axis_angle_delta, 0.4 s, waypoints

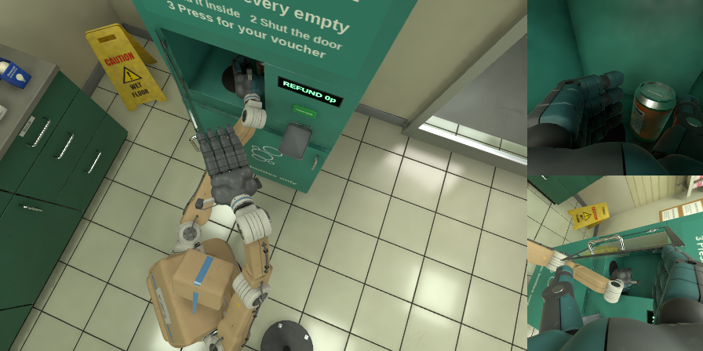R 426 334 1192, -9 92 -39, 26 40 88, 156, tips 0 -96 181, 43 93 184, 14 93 184, -14 93 184, -43 93 184. L 674 723 1031, 30 94 -15, 95 -30 0, 94, tips 0 123 161, 43 4 172, 14 4 172, -14 4 172, -43 4 172. Camera 455 3 2077, 9 25 -97, 92 -39 -2

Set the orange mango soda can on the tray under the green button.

right position: -0.1 0.1 -0.3; rotation: -0.99 0.08 -0.10 1.3; thumb: 0.0 0.0 0.0; index: 0.0 0.0 -0.1; middle: 0.0 0.0 0.0; ring: 0.0 0.0 0.0; little: 0.0 0.0 0.0
left position: 1.2 1.4 -0.2; rotation: 0.75 -0.30 -0.59 4.2; gripper: 9.0; thumb: 0.0 0.0 0.0; index: 0.0 0.5 -0.3; middle: 0.0 0.5 -0.3; ring: 0.0 0.5 -0.3; little: 0.0 0.5 -0.3
